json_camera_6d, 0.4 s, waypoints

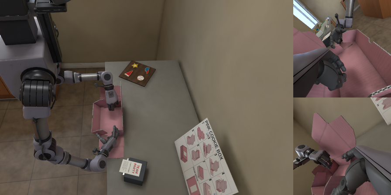R -255 215 1336, -40 -62 67, 91 -34 23, 96, tips 15 -12 123, 26 105 125, 5 107 125, -11 40 66, -27 38 60. L -246 69 1462, 2 65 76, -24 -73 63, 3, tips 17 -43 119, 22 -62 124, 5 -59 122, -11 -40 63, -27 -38 57. Base. Camera 1252, 8 -64 -76
{"right": {"position": [-0.255, 0.215, 1.336], "rotation": [-0.084, -0.704, -0.705, 0.913, -0.338, 0.229], "gripper": 0.096, "thumb": [0.015, -0.012, 0.123], "index": [0.026, 0.105, 0.125], "middle": [0.005, 0.107, 0.125], "ring": [-0.011, 0.040, 0.066], "little": [-0.027, 0.038, 0.060]}, "left": {"position": [-0.246, 0.069, 1.462], "rotation": [-0.970, 0.199, -0.142, -0.243, -0.734, 0.634], "gripper": 0.003, "thumb": [0.017, -0.043, 0.119], "index": [0.022, -0.062, 0.124], "middle": [0.005, -0.059, 0.122], "ring": [-0.011, -0.040, 0.063], "little": [-0.027, -0.038, 0.057]}, "base": [0.000, 0.000, 0.000]}

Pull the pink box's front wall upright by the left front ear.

{"right": {"position": [-0.257, 0.219, 1.340], "rotation": [-0.051, -0.715, -0.697, 0.915, -0.313, 0.254], "gripper": 0.096, "thumb": [0.015, -0.012, 0.123], "index": [0.026, 0.105, 0.125], "middle": [0.005, 0.103, 0.126], "ring": [-0.011, 0.040, 0.067], "little": [-0.027, 0.038, 0.060]}, "left": {"position": [-0.260, 0.048, 1.447], "rotation": [-0.969, 0.224, -0.104, -0.237, -0.729, 0.642], "gripper": 0.027, "thumb": [0.015, -0.026, 0.124], "index": [0.023, -0.068, 0.125], "middle": [0.005, -0.068, 0.125], "ring": [-0.011, -0.040, 0.066], "little": [-0.027, -0.038, 0.059]}, "base": [0.000, 0.000, 0.000]}
